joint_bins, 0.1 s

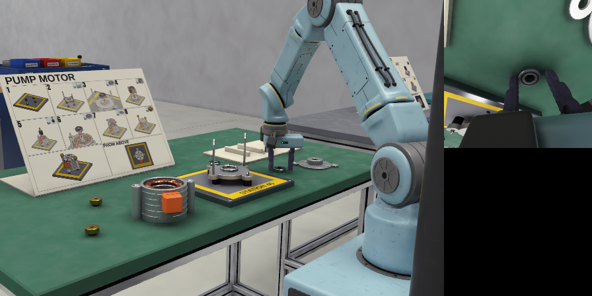R joints 23 36 -1 105 -11 45 9, 525 -200 18, 0 -1 -100, -69 -72 0, 42. Torso joints 482. Camera -304 899 382, 66 -71 -23, -73 -69 2

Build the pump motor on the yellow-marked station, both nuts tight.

128 129 128 127 128 131 127 139 128
